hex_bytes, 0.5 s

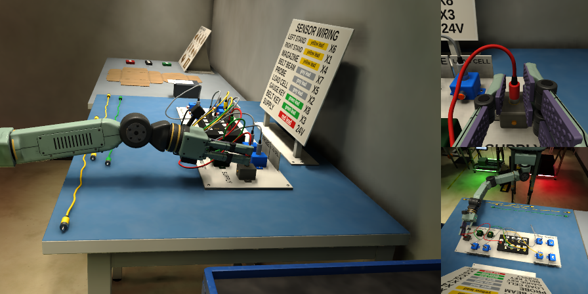R 78 326 939, 96 19 19, 19 0 -98, 20. Base. Camera 397, 3 32 95, 100 -9 0

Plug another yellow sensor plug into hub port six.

8CB81C51C9134D779BD5B800800800
